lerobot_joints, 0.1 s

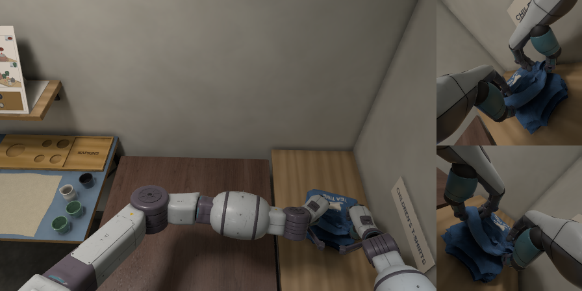R joints 106 59 -95 87 59 -22 24, 891 -360 112, 30 2 -95, 88 38 28, 36, tips 22 30 153, 30 86 154, 6 86 154. L joints 98 6 -86 78 20 -66 68, 866 -226 110, 29 2 -96, -93 24 -28, 25, tips 22 -37 153, 30 -83 154, 6 -82 154. Torso joints 423. Base. Camera 167 -221 1218, 57 32 -75, 47 -88 -2
{"right_j1.pos": 106.0, "right_j2.pos": 59.1, "right_j3.pos": -95.5, "right_j4.pos": 87.2, "right_j5.pos": 58.9, "right_j6.pos": -22.3, "right_j7.pos": 23.7, "right_grip.pos": 30, "right_thumb_x.pos": 21.5, "right_thumb_y.pos": 30.1, "right_thumb_z.pos": 153.0, "right_index_x.pos": 29.7, "right_index_y.pos": 85.8, "right_index_z.pos": 154.2, "right_middle_x.pos": 5.7, "right_middle_y.pos": 86.3, "right_middle_z.pos": 154.4, "left_j1.pos": 98.4, "left_j2.pos": 5.9, "left_j3.pos": -85.8, "left_j4.pos": 77.6, "left_j5.pos": 19.6, "left_j6.pos": -66.4, "left_j7.pos": 68.1, "left_grip.pos": 21, "left_thumb_x.pos": 21.6, "left_thumb_y.pos": -37.0, "left_thumb_z.pos": 153.2, "left_index_x.pos": 29.7, "left_index_y.pos": -83.4, "left_index_z.pos": 154.4, "left_middle_x.pos": 5.8, "left_middle_y.pos": -82.1, "left_middle_z.pos": 154.3, "t1.pos": 423.2, "forward.pos": 0.0, "left.pos": 0.0, "turn_left.pos": 0.0}

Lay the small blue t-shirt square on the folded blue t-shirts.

{"right_j1.pos": 106.1, "right_j2.pos": 60.3, "right_j3.pos": -95.6, "right_j4.pos": 88.9, "right_j5.pos": 59.4, "right_j6.pos": -23.4, "right_j7.pos": 23.5, "right_grip.pos": 30, "right_thumb_x.pos": 21.5, "right_thumb_y.pos": 30.3, "right_thumb_z.pos": 153.0, "right_index_x.pos": 29.8, "right_index_y.pos": 85.7, "right_index_z.pos": 154.3, "right_middle_x.pos": 5.8, "right_middle_y.pos": 86.2, "right_middle_z.pos": 154.4, "left_j1.pos": 98.6, "left_j2.pos": 6.1, "left_j3.pos": -86.3, "left_j4.pos": 79.2, "left_j5.pos": 20.5, "left_j6.pos": -67.7, "left_j7.pos": 68.9, "left_grip.pos": 21, "left_thumb_x.pos": 21.7, "left_thumb_y.pos": -37.2, "left_thumb_z.pos": 153.2, "left_index_x.pos": 29.7, "left_index_y.pos": -83.2, "left_index_z.pos": 154.4, "left_middle_x.pos": 5.7, "left_middle_y.pos": -82.6, "left_middle_z.pos": 154.3, "t1.pos": 423.2, "forward.pos": 0.0, "left.pos": -0.1, "turn_left.pos": 0.0}
